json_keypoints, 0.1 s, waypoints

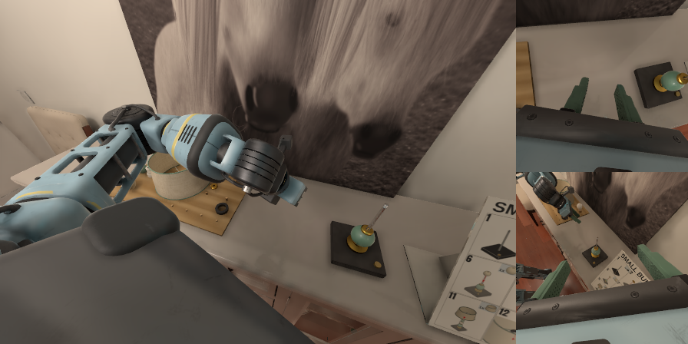R 406 -277 467, 36 75 -56, 93 -22 31, 110. L 456 165 162, 61 -6 -79, -11 -99 0, 43. Base. Head 35 41. Camera 148 49 506, 62 44 -65, 58 -82 0
{"right": {"points": [363.1, -366.5, 533.9, 346.1, -262.7, 447.0, 466.5, -290.7, 487.2]}, "left": {"points": [382.8, 172.5, 256.6, 452.3, 133.5, 161.4, 459.1, 196.4, 161.7]}, "base": [0.0, 0.0, 0.000], "head": [0.618, 0.711]}

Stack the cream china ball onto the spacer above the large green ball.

{"right": {"points": [363.0, -365.5, 533.9, 346.2, -261.9, 446.6, 466.6, -290.1, 486.8]}, "left": {"points": [391.3, 219.4, 257.4, 465.1, 190.3, 162.0, 464.3, 253.5, 163.0]}, "base": [-0.2, 0.1, 0.000], "head": [0.604, 0.705]}
